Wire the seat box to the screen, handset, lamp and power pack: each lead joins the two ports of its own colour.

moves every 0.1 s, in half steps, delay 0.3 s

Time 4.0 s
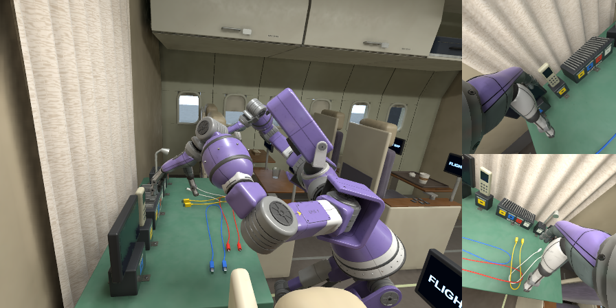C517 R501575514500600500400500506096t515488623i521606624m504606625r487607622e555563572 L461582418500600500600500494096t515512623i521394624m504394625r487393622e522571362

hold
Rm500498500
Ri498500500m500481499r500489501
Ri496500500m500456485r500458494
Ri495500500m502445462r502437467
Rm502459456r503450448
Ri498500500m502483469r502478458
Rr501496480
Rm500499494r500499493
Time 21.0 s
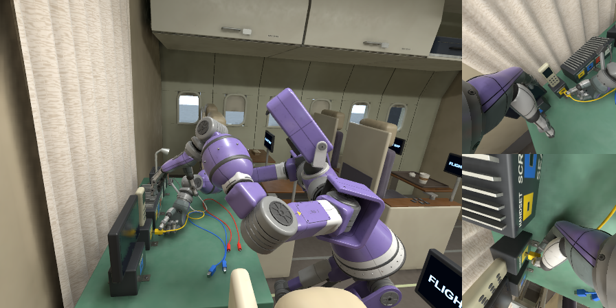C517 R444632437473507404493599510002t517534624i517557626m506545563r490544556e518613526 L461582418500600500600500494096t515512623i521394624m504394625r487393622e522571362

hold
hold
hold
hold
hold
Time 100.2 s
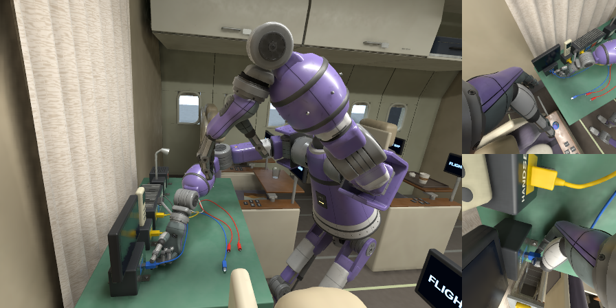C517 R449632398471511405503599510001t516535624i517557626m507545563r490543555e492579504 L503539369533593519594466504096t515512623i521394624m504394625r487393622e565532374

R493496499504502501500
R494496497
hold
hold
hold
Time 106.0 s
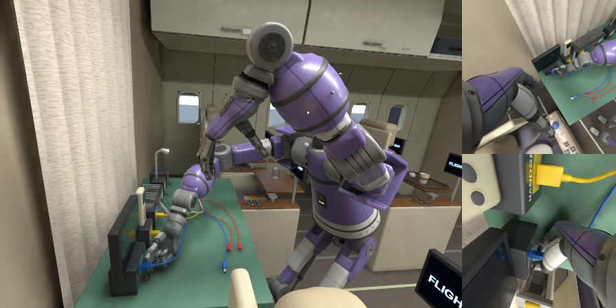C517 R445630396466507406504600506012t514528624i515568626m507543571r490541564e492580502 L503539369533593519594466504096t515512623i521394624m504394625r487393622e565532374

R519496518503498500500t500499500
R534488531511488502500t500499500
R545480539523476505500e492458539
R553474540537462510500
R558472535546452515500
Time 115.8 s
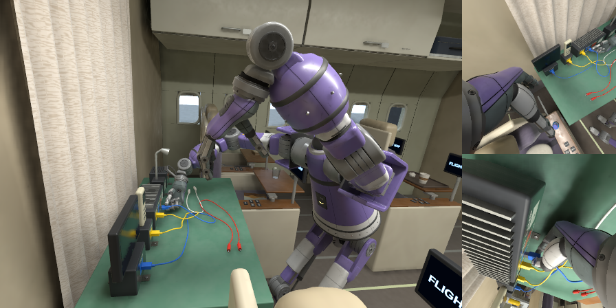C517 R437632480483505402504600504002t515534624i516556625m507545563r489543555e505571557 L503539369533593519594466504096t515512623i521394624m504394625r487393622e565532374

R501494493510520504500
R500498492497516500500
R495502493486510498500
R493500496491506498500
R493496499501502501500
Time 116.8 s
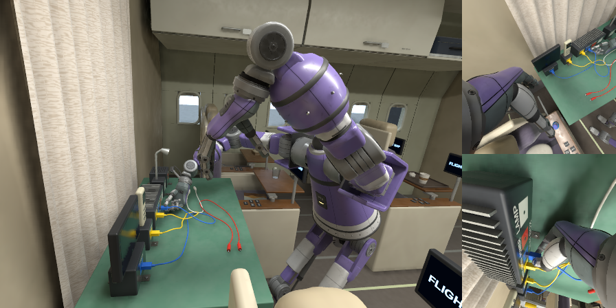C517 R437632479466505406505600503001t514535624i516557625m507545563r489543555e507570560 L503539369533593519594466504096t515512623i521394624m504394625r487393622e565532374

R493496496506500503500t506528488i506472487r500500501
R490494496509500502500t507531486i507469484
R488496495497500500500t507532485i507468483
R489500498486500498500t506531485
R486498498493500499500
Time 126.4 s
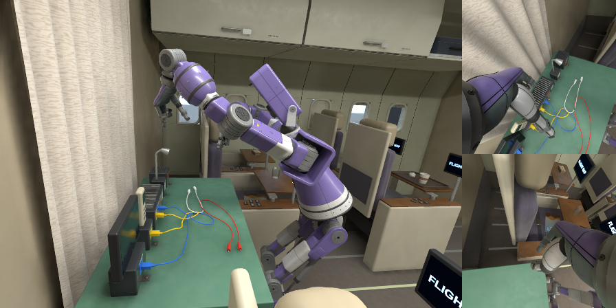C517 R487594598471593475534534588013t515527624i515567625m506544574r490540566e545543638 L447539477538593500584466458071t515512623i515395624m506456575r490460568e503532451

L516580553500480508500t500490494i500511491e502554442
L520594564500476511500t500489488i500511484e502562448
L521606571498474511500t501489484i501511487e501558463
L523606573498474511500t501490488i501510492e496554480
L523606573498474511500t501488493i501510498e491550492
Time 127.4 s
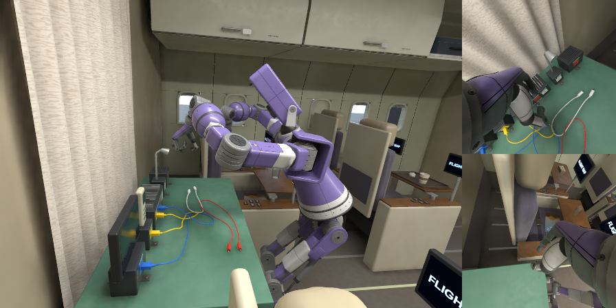C517 R487594598471593475534534588013t515527624i515567625m506544574r490540566e545543638 L454580505520598507598481492018t517476606i517431608m506456574r490460566e502553436

L521606574495472512500t501498500m500500501r500500501e474540569
L521604571493474510500t500498500i500501501m500500501r500500501e478540577
L523604573493474510500t501488496i502511495m500500498r500500497e481544589
L518598569493474510500t500499500i500499500m500499500r500500499
L516584559495478509500i499495502m500500501r500500501
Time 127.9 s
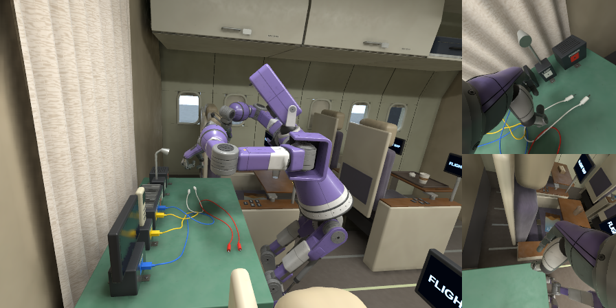C517 R487594598472593476535534588013t515527624i515567625m506544574r490540566e545543638 L459607524509599506598490516014t517474606i518435607m506457574r490460566e496565449

L513566545495484506500r500500502
L511550535496488504500t500502501
L507530522497492503500
L503518511499496501500
L502508504499498501500
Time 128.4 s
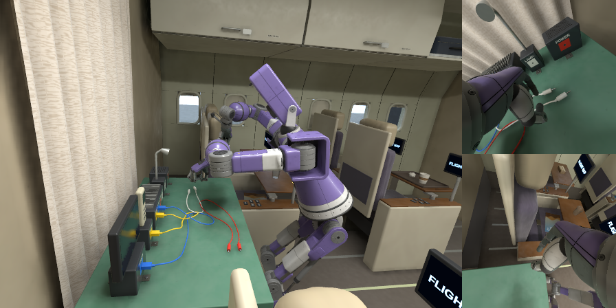C517 R487594598472593476535534588013t515527624i515567625m506544574r490540566e545543638 L463629539501600501594499534011t517472606i518434608m506456574r490460566e493576471

hold
hold
hold
hold
L489504506
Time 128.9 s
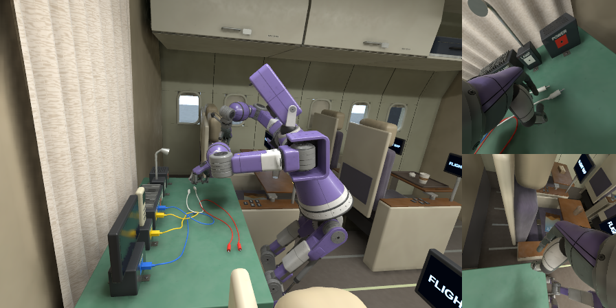C517 R487594598471593475534534588013t515527624i515567625m506544574r490540566e545543638 L464632541500600500593500537012t518472606i518434608m506457574r490460566e494579476

L479512514
L474526519
L474538519e504510525
L482540513
L492536506t500498500i500503500
L499526501t500495500i500505500
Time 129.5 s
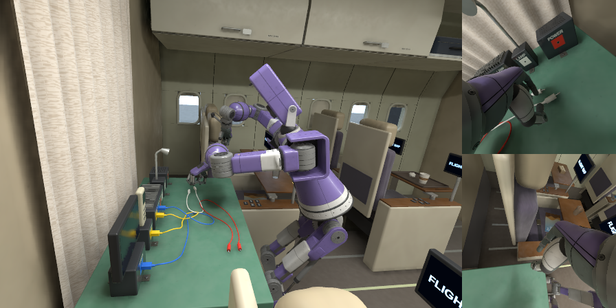C517 R487594598471593475535534588013t515527624i515567625m506544574r490540566e545543638 L460636544500600500593500537012t518472606i518434608m506457574r490460566e494580479

L500518500
Li501505500
L500506497501498499500t500498500i501505500
Li501505500
L500500500i500502500
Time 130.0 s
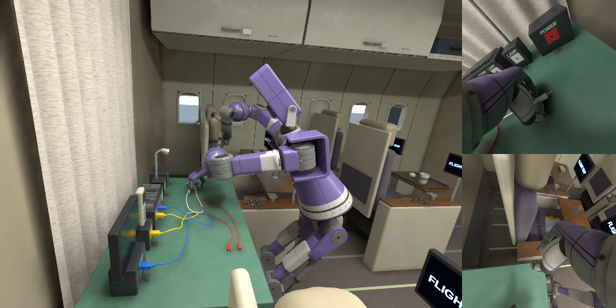C517 R487594598471593475534534588013t515527624i515567625m506544574r490540566e545543638 L458643546500600500593500537005t518468606i518439608m506457574r490460566e495583482

Lt501492496i501508495m500500498r500500499
Lt502482490i503516489m500500497r500500497
Lt503476484i505522483m500500497
Lm500500497r500500497
Lt503476485i505523483m500500497r500500497
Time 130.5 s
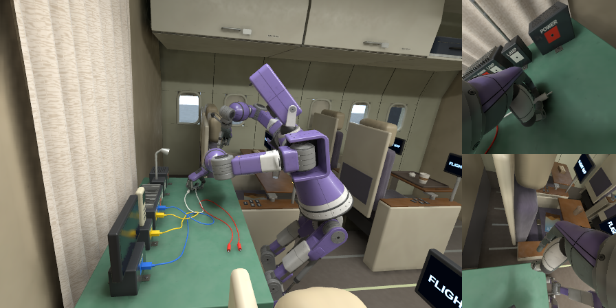C517 R487594598471593475534534588013t515527624i515567625m506544574r490540566e545543638 L458643546500600500593499538001t518466606i519443607m506457573r490460566e495584481

Lm500500497
Li505524482m500500497r500500497
Lm500500497
Lm500500497r500499497
hold
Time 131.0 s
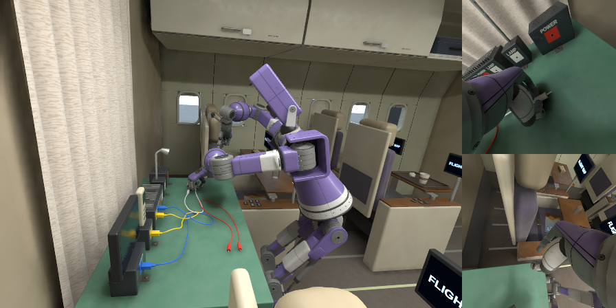C517 R487594598471593475534534588013t515527624i515567625m506544574r490540566e545543638 L458643546500600500593500538000t517464605i519443608m506456568r490460561e495584481

Lm500499497r500499498
hold
L500490500r500499498
L500478497
L498460485501494496500
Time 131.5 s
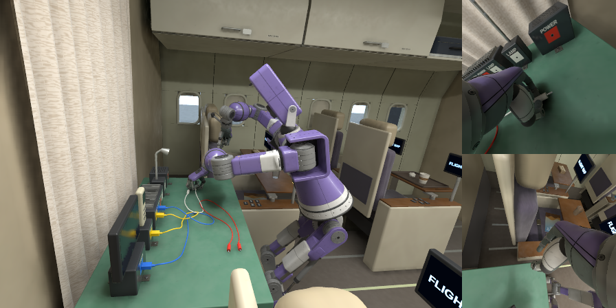C517 R487594598471593475534534588013t515527624i515567625m506544574r490540566e545543638 L458643546500600500593500538000t517464605i519444608m506456564r490458557e495584481

L496450469504484490500
L494452451512466481500e493480463
L492466441516452474500e497490459
L490472434521444471500e497486453
L493480437524444471500e497474448
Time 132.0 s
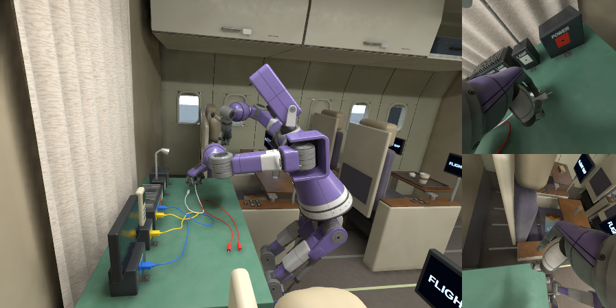C517 R487594598471593475534534588013t515527624i515567625m506544574r490540566e545543638 L458634540507600505587492548000t517464605i519444608m506455563r490458556e494580476

L495482441529446475500e500474435
L495484441530444476500e506492432
L496486442532444480500e514510426
L496488439535442483500
L498492438535444489500
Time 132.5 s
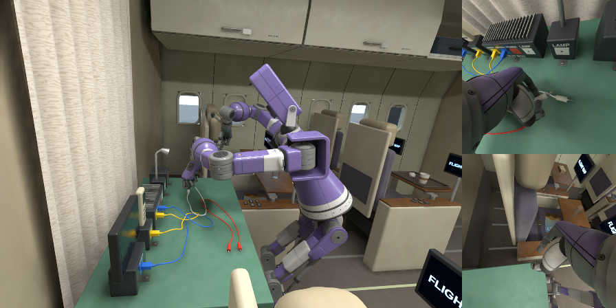C517 R487594598472593475534534588013t515527624i515567625m506544574r490540566e545543638 L457629527520593531554463576000t517464605i519444608m506455563r490458556e494576465

L499498439534448490500
L497510448531452493500
L494520459527460498500
L493530475521468501500
L494530489516476501500
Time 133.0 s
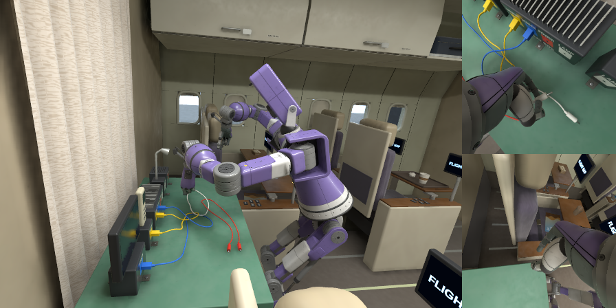C517 R487594598471593475534534588013t515527624i515567625m506544574r490540566e545543638 L456626513507576565509435575000t517464605i519444608m506455563r490458556e500581444

L496526499510484501500
L497516500507492501500
L500508500503496500500
L500504500t505477485i506524480r500499500
hold
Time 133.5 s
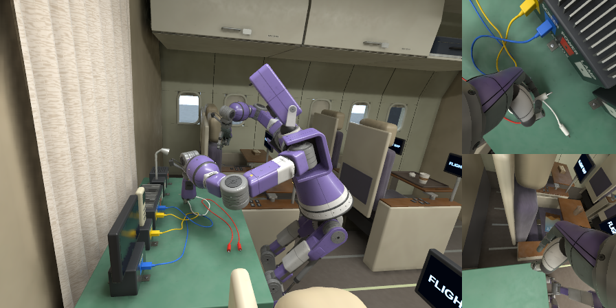C517 R487594598471593475535534588013t515527624i515567625m506544574r490540566e545543638 L454632509490565575492424565000t517464605i519444608m506455563r490458556e506588435

hold
hold
hold
hold
hold
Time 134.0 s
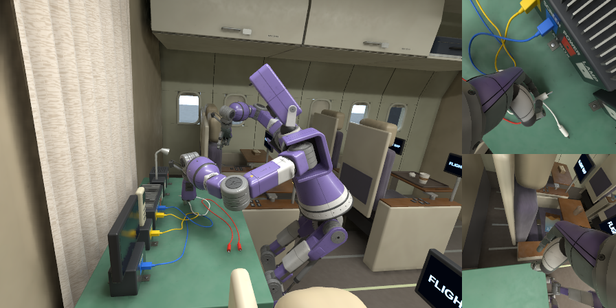C517 R487594598471593475534534588013t515527624i515567625m506544574r490540566e545543638 L453633508489565576492424564000t518464605i519444608m506455563r490457556e507589434

L490500499
L479500497500498500500
L463500496501496499500
L452500493501494499500
L449500494500492497500
L456500495500494497500
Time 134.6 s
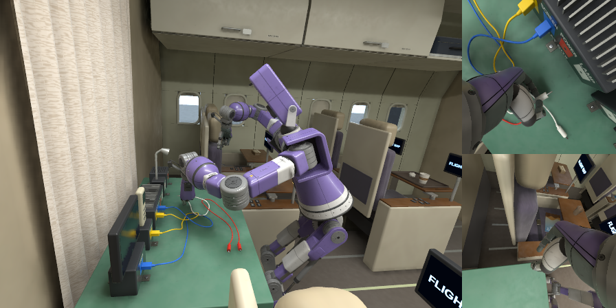C517 R487594598471593475534534588013t515527624i515567625m506544574r490540566e545543638 L451633508489565576491424564000t519464605i519444608m506455563r490457556e506589435

L466500496501496499500
L472500495
L479500497
L487500499
L490500499
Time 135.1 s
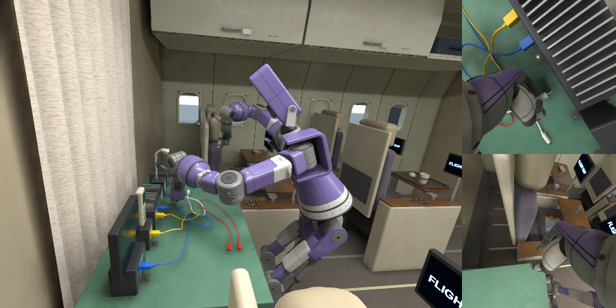C517 R487594598471593475534534588013t515527624i515567625m506544574r490540566e545543638 L439633507487564576486423563000t519464605i519444608m506455563r490457556e502587443

L490500499
L489498498
L489498498t502477486
L489500498
L490502499
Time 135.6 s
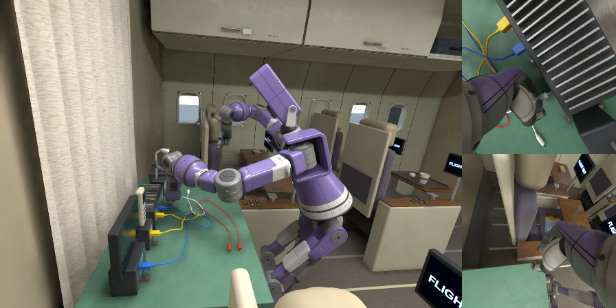C517 R487594598471593475534534588013t515527624i515567625m506544574r490540566e545543638 L436633506487564576486423563000t519464605i519444608m506455563r490457556e501587444

hold
hold
hold
hold
hold
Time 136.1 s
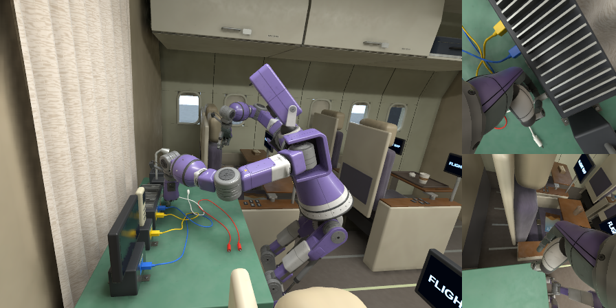C517 R487594598471593475534534588013t515527624i515567625m506544574r490540566e545543638 L434633506486564576486423563000t517464605i519444608m506455563r490457556e500586446

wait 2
L496500502
L493498502
L490498502
L487498502
L487498502
L485496502
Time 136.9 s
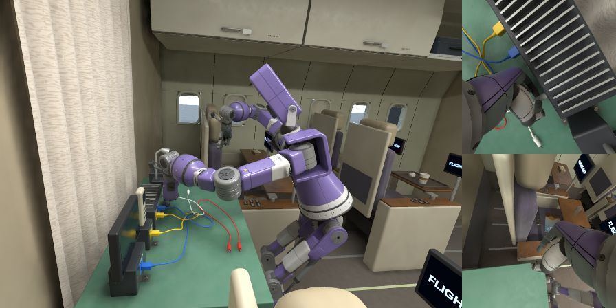C517 R487594598471593475534534588013t515527624i515567625m506544574r490540566e545543638 L433633506487564576486423563000t517464605i519444608m506455563r490457556e500586447

L482496502
L482496502
L482496502
L482496502
L482494502t505477484i506524481
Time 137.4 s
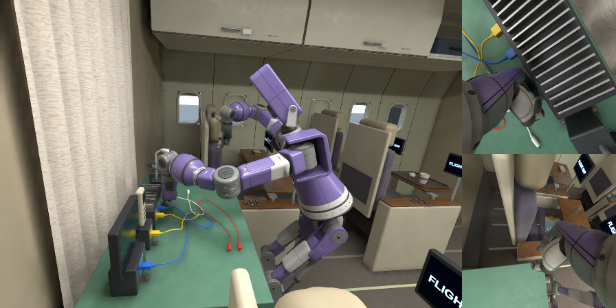C517 R487594598471593475534534588013t515527624i515567625m506544574r490540566e545543638 L432633506487564575486423563000t516463605i518443608m506455563r490457556e499586449

hold
hold
hold
hold
L489496503
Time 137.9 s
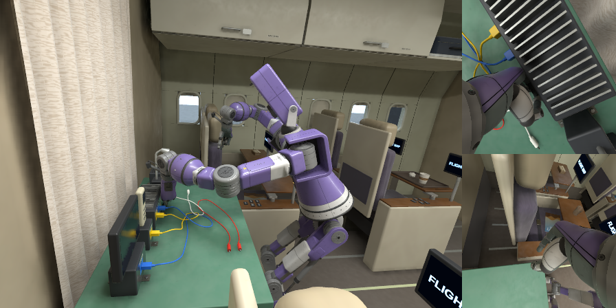C517 R488594598471593475534534588013t515527624i515567625m506544574r490540566e545543638 L431633506487564575485423563000t515463605i518443608m506455563r490457556e499585450

L494498503
L500498503
L503498503
L503500503
Lt503482489i504519487
L500500503t501494497i502508497
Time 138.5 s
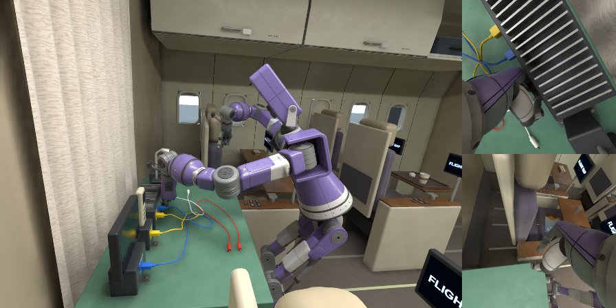C517 R487594598471593475534534588013t515527624i515567625m506544574r490540566e545543638 L431633506486564575486423563000t516463605i518443608m506455563r490457556e499586448

Lt499500500i499500500
L497498503t499501500i499499500
Lt500502500i499499499
L500500503t500502500i500499499
Lt501506501i500495499m500500502r500501502
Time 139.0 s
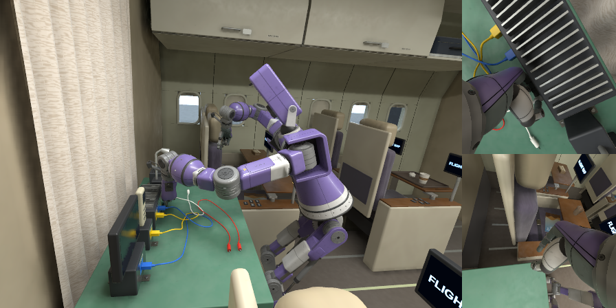C517 R487594598471593475534534588013t515527624i515567625m506544574r490540566e545543638 L431633506486564576486423563001t516464606i518441609m506455563r490457556e500586448

Lt501507501i499492499m500501506r500501505
Lm500502507r500501505
Li500497500m500501507r500501505
Lm500500505r500501505
Li500501500r500501504
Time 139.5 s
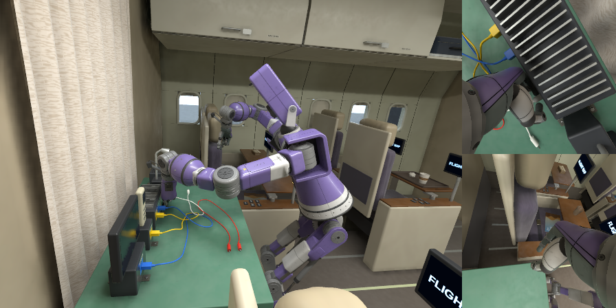C517 R487594598471593475535534588013t515527624i515567625m506544574r490540566e545543638 L431633506487564576486423562011t516471606i517434608m506456567r490458559e499586448

Lm500499502r500501503
hold
hold
hold
L500500497
hold
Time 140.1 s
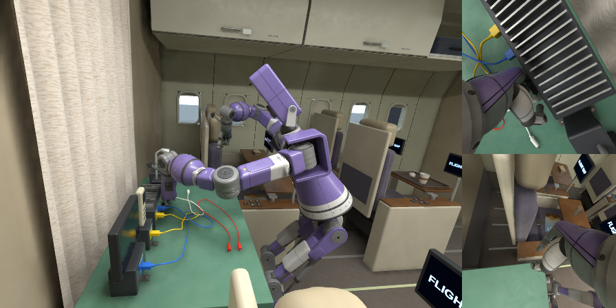C517 R487594598471593475534534588013t515527624i515567625m506544574r490540566e545543638 L431633506487564576486423563013t517473606i517433607m506456574r490460566e499586448

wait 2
L504494493t500498500i500501500
L509484484497502500500t501496499i501504499m500500498r500500499
L517466472493512499500t501500500i500501500m500500501r500500501
L524452471486526498500m500500501
L535446483476542500500r500500501
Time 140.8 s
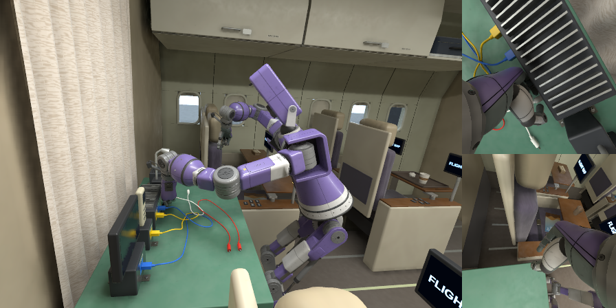C517 R487594598472593475535534588013t515527624i515567625m506544574r490540566e545543638 L432633505487564576486423563013t517472606i517433607m506456574r490460566e500586448

L545452498469556501500
L553470519465562503500e489464512
L555490535463564507500
L553504543465564511500
L549510548467564515500
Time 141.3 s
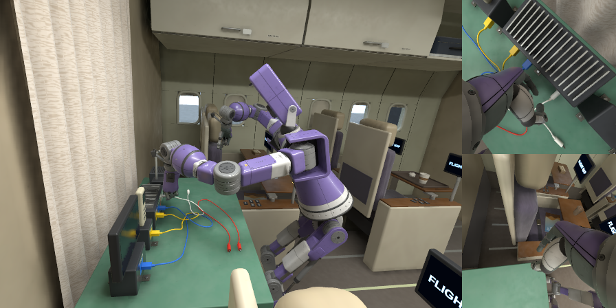C517 R487594598471593475535534588013t515527624i515567625m506544574r490540566e545543638 L440622500506575566505434575012t518472606i517434607m506456574r490460566e499579444

L547514549470564518500
L542516552474562522500
L538520557476564526500e491492527
L528524561480562528500e491492530
L514526562484556526500
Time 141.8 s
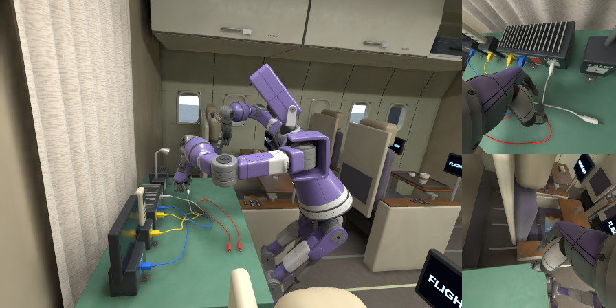C517 R487594598472593475535534588013t515527624i515567625m506544574r490540566e545543638 L454623509524592530555462574012t518472606i517434607m506456574r490460566e497575450

L501526558488550525500
L491522548492540520500
L487518540495530517500
L488512527498520511500
L492510517500512506500
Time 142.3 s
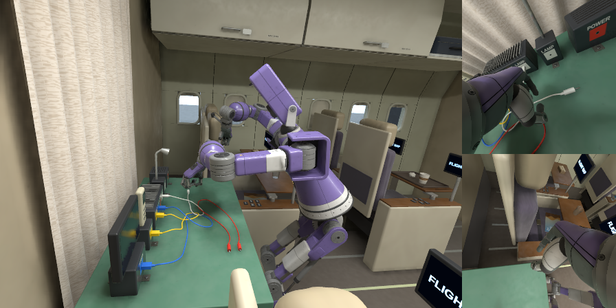C517 R487594598472593475535534588013t515527624i515567625m506544574r490540566e545543638 L458630524507600502593493535012t518472606i517434607m506456574r490460566e494575459

hold
hold
L500500500500500500500
hold
hold
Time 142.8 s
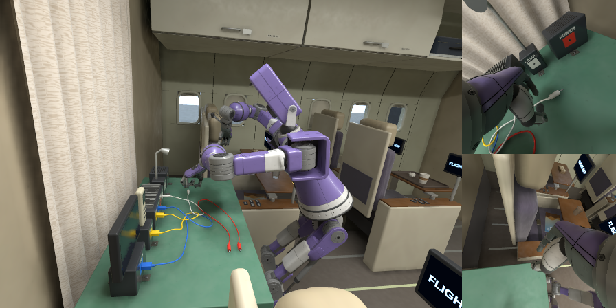C517 R487594598472593475534534588013t515527624i515567625m506544574r490540566e545543638 L456633530500600500597500522012t518472606i517434607m506456574r490460566e494576461

L492504509
L484510518
L480526525501502501500
L478538526
L485542519e501516523
L493536510500502500500t500497500i500502500
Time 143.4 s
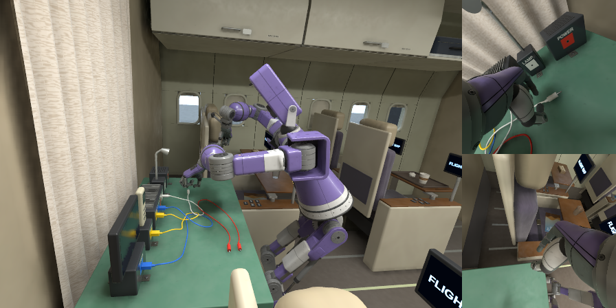C517 R487594598471593475535534588013t515527624i515567625m506544574r490540566e545543638 L453635533500600500598500522012t518472606i517434607m506456574r490460566e494577465

L499526501t500495500i501505500
L499518499
Li501505500
Lt500498500i500505500
L501500501i500505500
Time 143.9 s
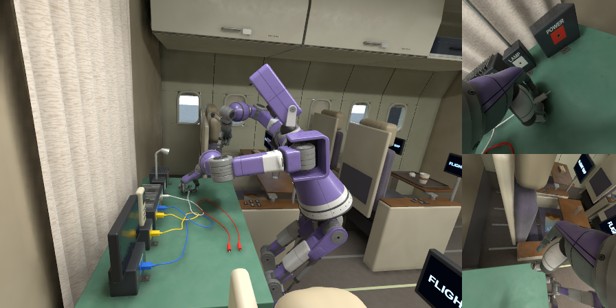C517 R487594598471593475534534588013t515527624i515567625m506544574r490540566e545543638 L451643535500600500598500521006t518468606i518438608m506456574r490460566e494581468

Lt500498500i500505500
Lt500497498i501504498m500500499r500500499
Lt502486492i503512492m500500497r500500497
Lt503478485i505520484
Lt503476484i505521483m500500497r500500497
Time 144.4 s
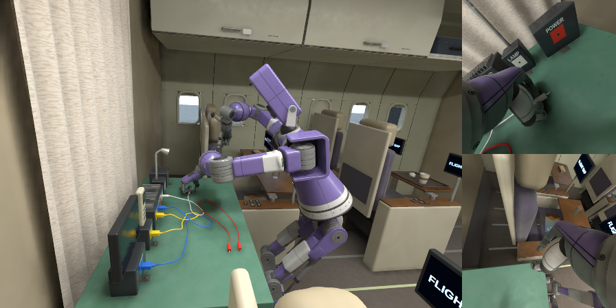C517 R487594598471593475534534588013t515527624i515567625m506544574r490540566e545543638 L451643535500600500598500521002t518467607i518443608m507456574r490460566e494581468

Lt503476485i505523483m500500497r500500497
Lm500500497
Lm500500497r500500497
Li505523482m500500497
Lm500500497r500499497
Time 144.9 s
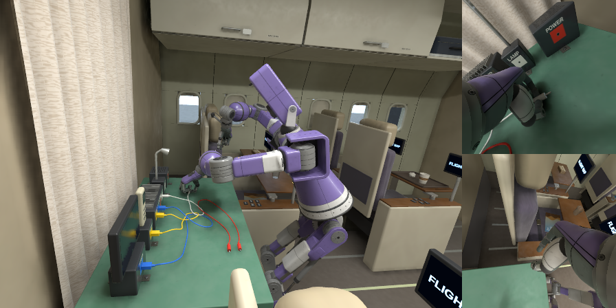C517 R487594598471593475534534588013t515527624i515567625m506544574r490540566e545543638 L451644535500600500598500521000t518464605i519443607m507456570r490459562e494581468

hold
L500498500m500500497r500499498
L500488500
L503478500500498500500m500499498r500499498
L517464502501492496500
